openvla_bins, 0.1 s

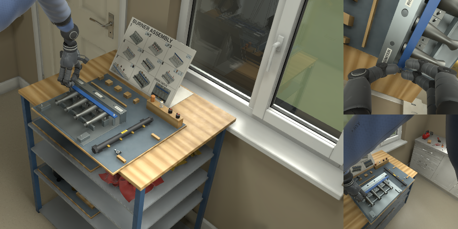R -462 -147 1942, -12 77 62, -34 56 -76, 10, tips 0 -17 159, 15 19 158, -15 12 161. Base. Camera 2131, 12 -77 -62

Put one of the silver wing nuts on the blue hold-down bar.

128 128 128 128 128 128 0 128 128 128 128 128 128 128 128 128 128 128 128
